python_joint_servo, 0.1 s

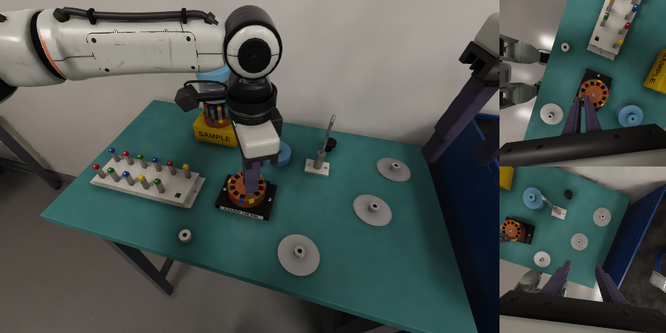R joints 113 57 -87 108 109 -107 54, 404 -269 228, 0 0 -100, 0 -100 0, 60. L joints 98 18 -93 97 98 -89 8, 424 27 99, 0 0 -100, 95 32 0, 9. Torso joints 346. Base. Head 5 49. Camera 148 6 462, 66 5 -75, 8 -100 0
right.servo_j([1.974, 0.986, -1.526, 1.878, 1.910, -1.865, 0.946])
right.gripper.move(0.060)
left.servo_j([1.714, 0.315, -1.622, 1.702, 1.704, -1.547, 0.138])
left.gripper.move(0.009)
torso.move(0.346)
base.move(0.000, 0.000, 0.000)
head.move(0.081, 0.849)

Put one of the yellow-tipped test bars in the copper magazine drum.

left.servo_j([1.705, 0.315, -1.627, 1.703, 1.695, -1.540, 0.139])
left.gripper.move(0.000)
